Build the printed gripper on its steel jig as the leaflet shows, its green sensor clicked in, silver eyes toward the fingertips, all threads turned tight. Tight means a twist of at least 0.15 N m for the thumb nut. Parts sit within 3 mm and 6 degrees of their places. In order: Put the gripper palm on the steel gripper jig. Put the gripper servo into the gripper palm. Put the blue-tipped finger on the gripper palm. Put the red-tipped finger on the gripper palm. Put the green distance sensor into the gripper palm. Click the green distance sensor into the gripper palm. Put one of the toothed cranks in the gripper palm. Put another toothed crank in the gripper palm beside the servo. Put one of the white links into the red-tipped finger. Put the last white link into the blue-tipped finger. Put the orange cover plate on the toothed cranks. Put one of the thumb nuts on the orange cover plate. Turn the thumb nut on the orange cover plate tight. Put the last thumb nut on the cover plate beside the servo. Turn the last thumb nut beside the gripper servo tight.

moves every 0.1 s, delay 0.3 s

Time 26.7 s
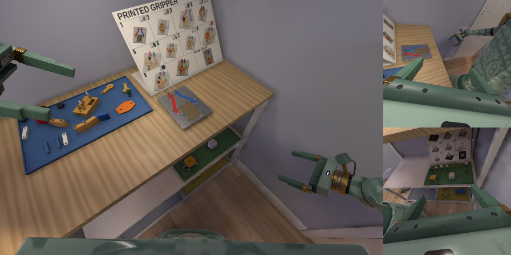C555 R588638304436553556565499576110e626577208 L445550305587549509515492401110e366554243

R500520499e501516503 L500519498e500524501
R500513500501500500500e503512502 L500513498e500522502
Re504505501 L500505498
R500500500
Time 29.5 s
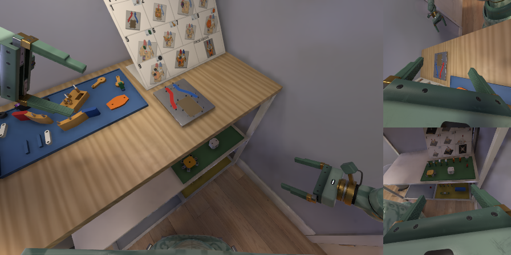C555 R588637298436553556565499576110e628572204 L444559314580561499440578484110e370557255

L498507529528530519500e515482533
L495505530526531522500e515478531
L490503529523531525500e516474529
L484501527520532528500e515470525
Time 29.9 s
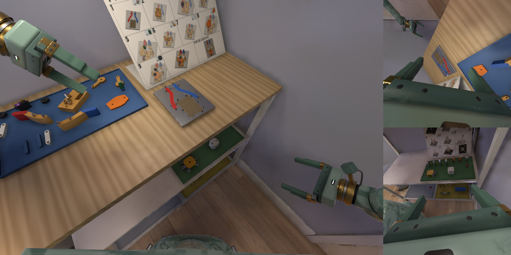C555 R588638298436553556565499576110e628572204 L444563326564577498431558543110e375554269

L477499524517532532500e515468522
L471495523513530534500e514467517
L466488522510528535500e514465514
L463481520507526535500e512465509
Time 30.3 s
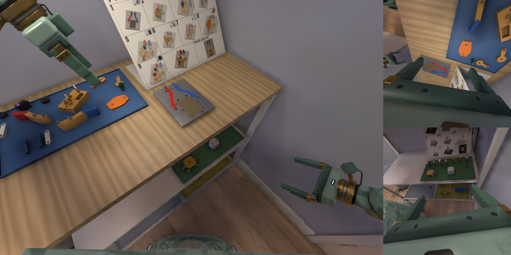C555 R588637298436553556565499576110e628572204 L437564340525597504454508588110e384540283

L461475518504522534500e512468507
L461471515501518532500e511470504
L463473509499514530500e508472500
L465478504497510527500
